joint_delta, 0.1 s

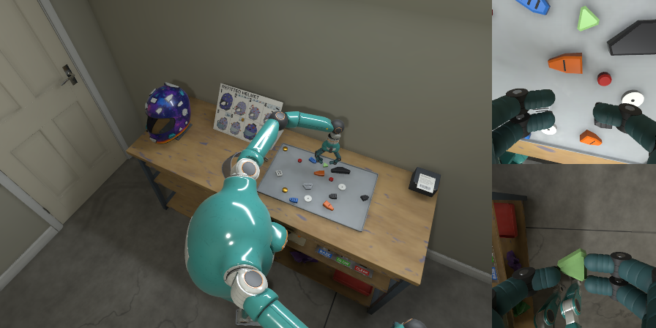R joints 82 69 -73 76 -86 82 -41, 546 -379 907, 0 0 -100, -42 -91 0, 21, tips 0 -21 129, 12 17 131, -12 17 131. L joints 78 83 -78 71 -67 83 -12, 472 470 910, -12 -20 -97, 96 -28 -6, 34, tips 0 26 129, 12 -25 131, -12 -25 131. Torso joints 469. Base. Camera 71 -528 2211, -2 62 -79, 100 -3 -5

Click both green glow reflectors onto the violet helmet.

R501501500501500500500485t500514491i500488494m500490496 L499478463447456443424501t500500500i500499500m500500500 B500500500
